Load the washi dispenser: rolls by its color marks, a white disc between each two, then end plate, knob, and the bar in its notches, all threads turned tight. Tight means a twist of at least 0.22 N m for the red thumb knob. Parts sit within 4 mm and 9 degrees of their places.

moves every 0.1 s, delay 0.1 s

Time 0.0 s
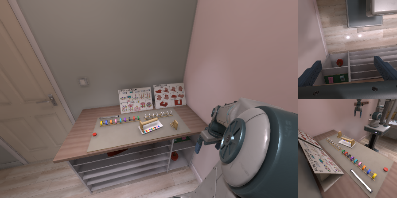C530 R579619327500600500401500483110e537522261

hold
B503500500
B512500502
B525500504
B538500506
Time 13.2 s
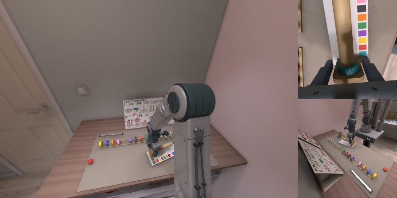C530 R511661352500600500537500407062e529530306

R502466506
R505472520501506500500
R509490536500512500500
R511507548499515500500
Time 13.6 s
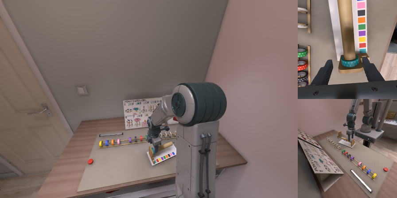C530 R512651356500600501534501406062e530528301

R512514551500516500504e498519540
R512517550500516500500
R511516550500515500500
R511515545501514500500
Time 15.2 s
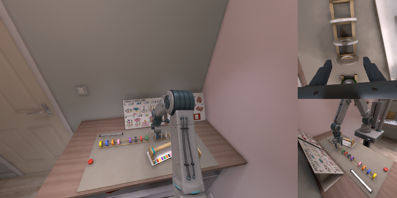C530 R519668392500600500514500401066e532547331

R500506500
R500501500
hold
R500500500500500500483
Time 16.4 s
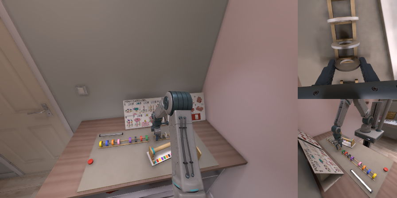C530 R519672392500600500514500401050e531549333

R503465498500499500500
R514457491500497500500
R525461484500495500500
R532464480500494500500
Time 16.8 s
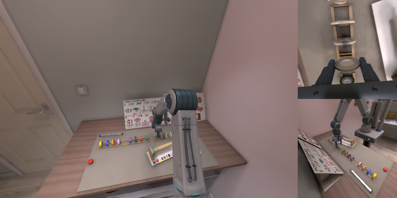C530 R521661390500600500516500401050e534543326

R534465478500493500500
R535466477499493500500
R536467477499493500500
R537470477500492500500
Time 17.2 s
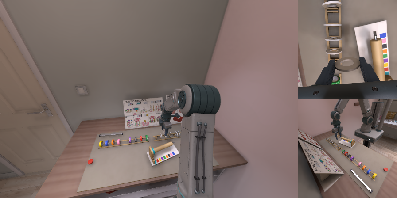C530 R535646381500600500526500403050e540533312

R537477477500491500500
R531499480499493500500
R523523486499496500500
R513538493
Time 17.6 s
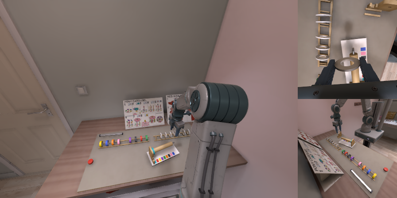C530 R550637371499600500536500407050e543528300

R505541497
R500540499
R499535500
R500521500
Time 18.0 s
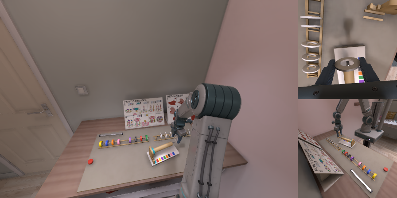C530 R553654369500600500538500407050e547533308

R500507500
hold
hold
R492501497
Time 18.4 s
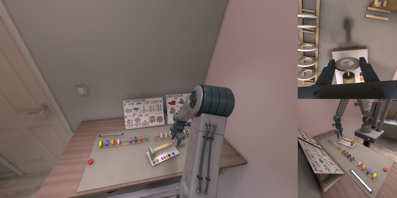C530 R553660369500600500538500407050e548535312

R484503494
R483502493
R486501494
R485500493
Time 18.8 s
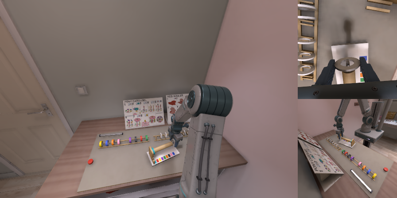C530 R548660367500600500538500407050e546534312

R479500491
R470499488
R462500484
R458500482
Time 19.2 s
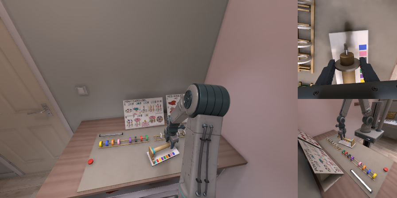C530 R539660364500600500538500407050e542533310

R458500482
R459499483
R461500483
R469500487
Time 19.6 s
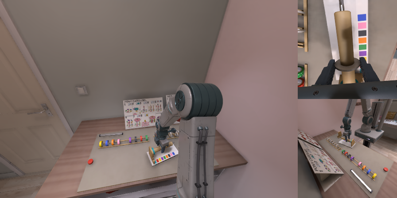C530 R521660356500600500538500407050e534531307

R479500491
R490500496
R496500499500500500514
hold
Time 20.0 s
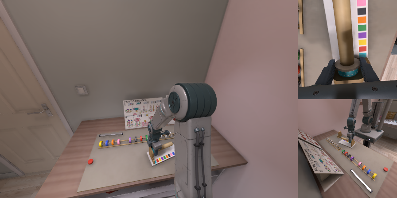C530 R512660352500600500538500407050e530530305

hold
hold
hold
hold
R499482502
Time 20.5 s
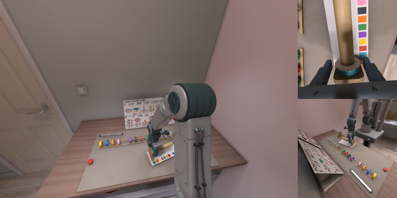C530 R511660352500600500538500407064e529530305

R497465506
R491460516500503500500
R483468528500506500495
R476485539500508500500e489508518
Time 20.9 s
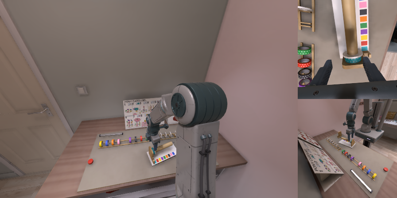C530 R509647357500600500535500406063e530527299

R474500543500509500500
R473510545500509500500
R473514545500509500500
R476521539500508500500
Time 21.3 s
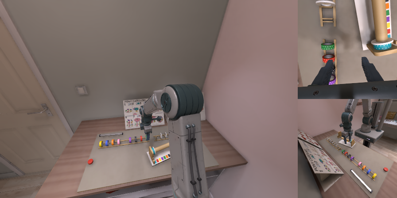C530 R498647375500600499523499403059e525533310

R480528532501507500500
R488533520
R495533509
R499521503
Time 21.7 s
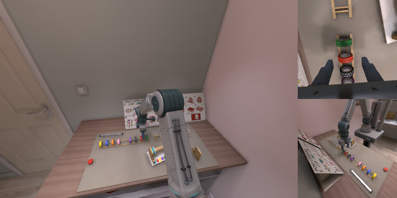C530 R491659387500600500515500401059e519543325

hold
R500500500
hold
R499502500
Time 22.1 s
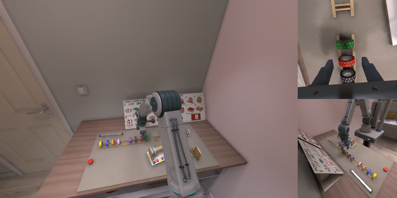C530 R491663388500600500515500401059e518546328

R496511500
R493522501
R494526501
R498522501
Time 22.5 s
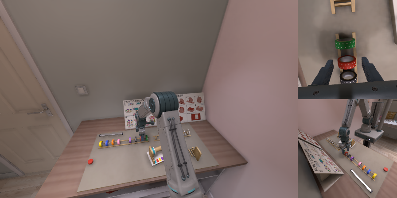C530 R489669388500600500515500401059e517549330

R500513500
R500506499
hold
hold
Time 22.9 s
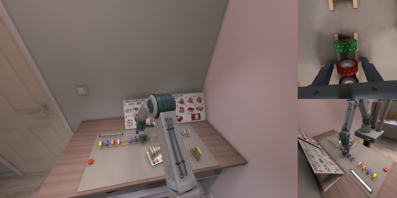C530 R489674388500600500515500401059e515552333

R500499500500500500482
hold
hold
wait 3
R501482500
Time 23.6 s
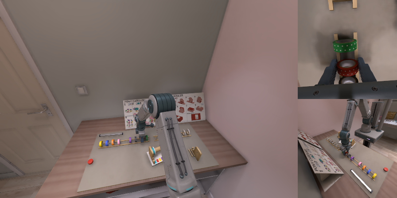C530 R489674388500600500515500401043e515552333

R504465500
R516460496500499500500
R531467492500497500500
R543475490500496500500
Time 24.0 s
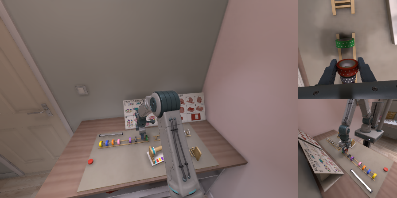C530 R491663387500600500516500401043e519546328

R548481488499495500500
R549485487499495500500
R550486488500495500500
R551486488500495500500
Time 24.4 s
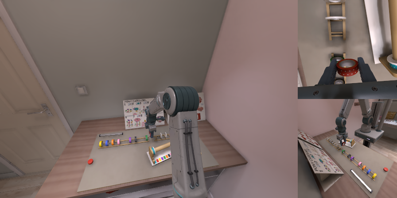C530 R510654382500600500522500403043e530538319

R550486487500495500500
R550486487500495500500
R550485487499495500500
R550486488499495500500
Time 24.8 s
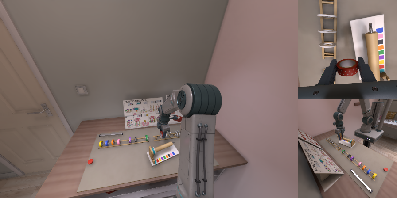C530 R532648376500600501530501404043e539532310

R549490488500495499500
R541504489500496499500
R531519492500497500500
R517531497
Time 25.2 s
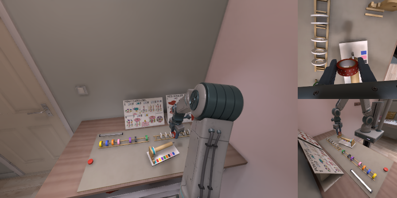C530 R551645371500600500536500407043e545530304

R506533499
R500521500
R499507500
hold
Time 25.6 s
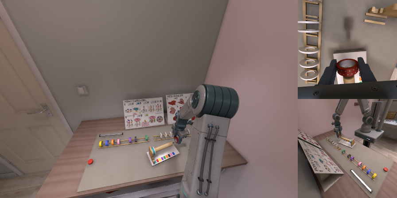C530 R556656370500600500537500407043e549534310

hold
R493509497
R486516494
R484513494
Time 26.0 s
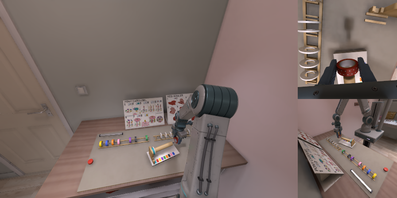C530 R555658370500600500537500407043e548534311

R486505495
R487501494
R483500493
R473500489
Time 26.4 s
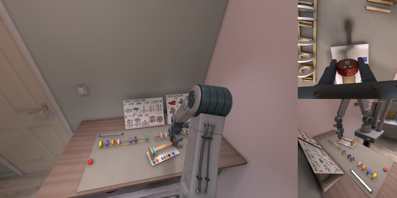C530 R549661367500600500537500407043e546535312

R463500485
R458500482e477493492
R457500481
R457500481
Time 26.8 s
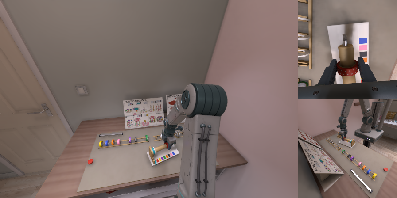C530 R534661362500600500537500407043e539532310

R459499483
R468499487
R478500491
R489500495
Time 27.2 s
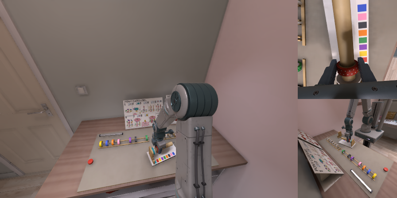C530 R518661355500600500537500407043e531531307

R496500498500499500519
hold
R500500500
hold
